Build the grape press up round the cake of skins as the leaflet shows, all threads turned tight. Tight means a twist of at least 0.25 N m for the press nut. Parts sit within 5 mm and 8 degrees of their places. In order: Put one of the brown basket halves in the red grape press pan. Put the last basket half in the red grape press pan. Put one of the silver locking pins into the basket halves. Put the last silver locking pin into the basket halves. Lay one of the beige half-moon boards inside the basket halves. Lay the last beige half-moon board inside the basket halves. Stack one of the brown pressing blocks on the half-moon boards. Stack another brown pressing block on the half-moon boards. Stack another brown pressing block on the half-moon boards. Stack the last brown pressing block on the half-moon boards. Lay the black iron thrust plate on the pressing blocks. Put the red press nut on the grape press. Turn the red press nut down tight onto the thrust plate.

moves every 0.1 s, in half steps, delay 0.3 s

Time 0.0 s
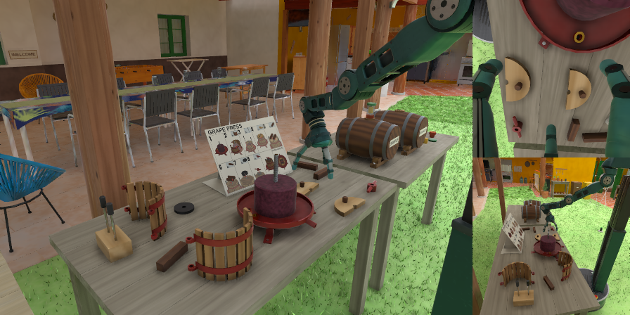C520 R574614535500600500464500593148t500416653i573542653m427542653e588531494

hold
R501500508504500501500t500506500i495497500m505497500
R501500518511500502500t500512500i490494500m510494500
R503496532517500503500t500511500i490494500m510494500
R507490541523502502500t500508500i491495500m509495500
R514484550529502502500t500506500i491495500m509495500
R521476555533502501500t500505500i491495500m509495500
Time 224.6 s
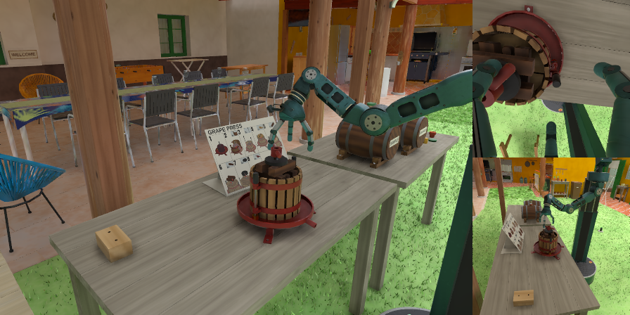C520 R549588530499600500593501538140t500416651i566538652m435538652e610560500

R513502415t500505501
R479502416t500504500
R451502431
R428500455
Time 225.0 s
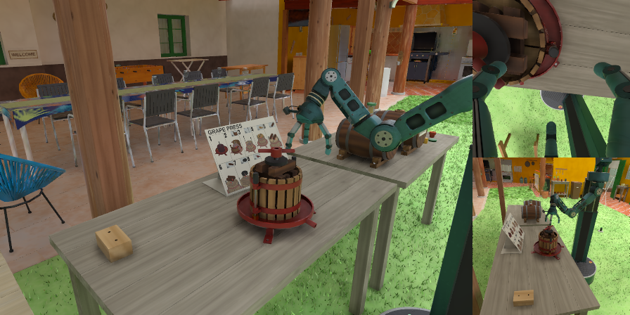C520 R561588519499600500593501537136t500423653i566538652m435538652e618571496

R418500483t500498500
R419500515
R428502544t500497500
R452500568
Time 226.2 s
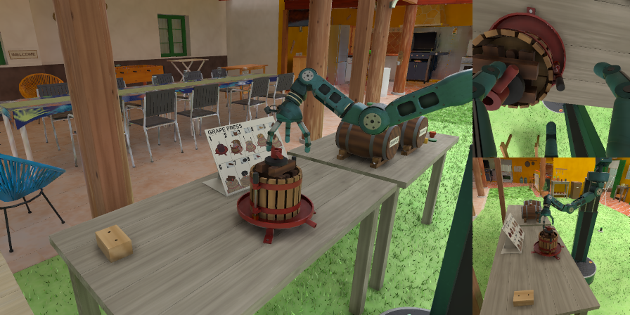C520 R546589530500600500593500538137t500422652i566538652m435538652e609558500

R532502422
R499502415t500502501
R469502420
R440500439
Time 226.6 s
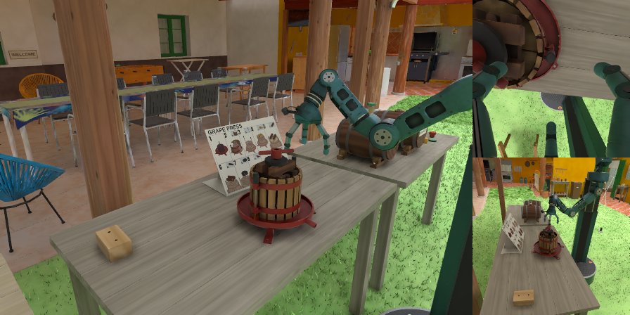C520 R560589522499600500593501537136t500423652i566538652m435538652e617571497

R423502464
R417500497t500499499
R421500527t500498499
R436500557
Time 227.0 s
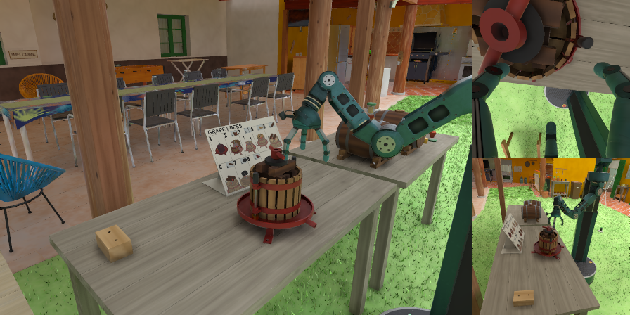C520 R553589508500600500593500538134t500425653i566538652m435538652e615573488

R459500575t500498499
R493500584t500498499
R521500582
R551500567
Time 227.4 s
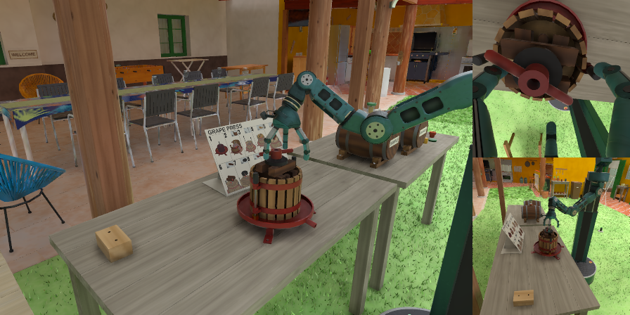C520 R538590514501600500593499538135t500424652i566538652m435538652e606563490

R572500545t500500501
R583502513t500501501
R582502483t500502501
R569502453t500503501
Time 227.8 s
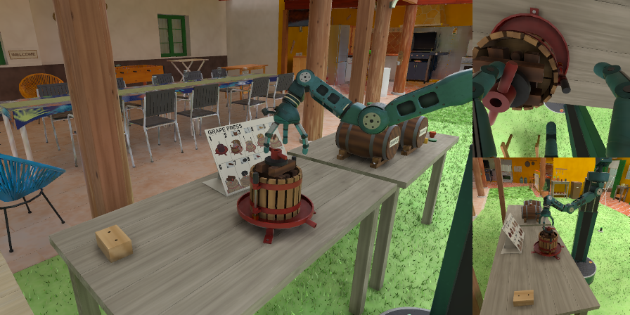C520 R544590529500600500593500538137t500421651i566538652m435538652e607558499

R550502431t500503501
R517502416t500503501
R489502415
R456502428
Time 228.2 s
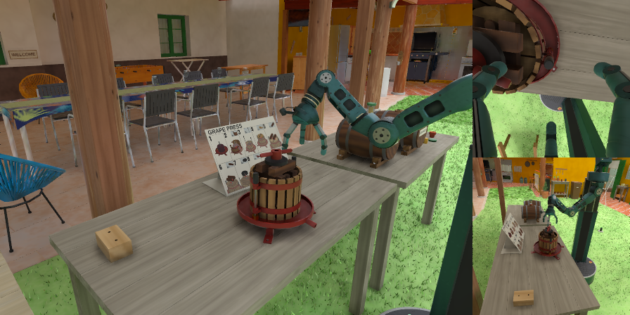C520 R559590524499600500593501537136t500422652i566538652m435538652e617569498

R435502448
R417500477t500498499
R416500507
R425500540t500497499
